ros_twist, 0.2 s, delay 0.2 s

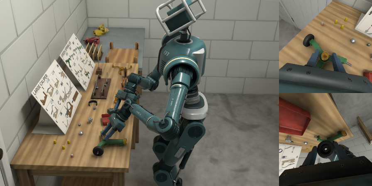R 369 186 112, 36 61 -71, -86 51 0, 55. L 434 325 60, 63 28 -73, 34 -94 -6, 42. Base. Camera 212 1667 1111, 3 -86 -51, -100 -4 1

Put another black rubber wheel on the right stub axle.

right_twist: {linear: {x: 0.000, y: 0.000, z: 0.000}, angular: {x: 0.00, y: 0.00, z: 0.00}}
right_gripper: {position: 0.045}
left_twist: {linear: {x: 0.000, y: 0.000, z: 0.000}, angular: {x: 0.00, y: 0.00, z: 0.00}}
left_gripper: {position: 0.012}
cmd_vel: {linear: {x: 0.000, y: 0.000}, angular: {z: 0.00}}
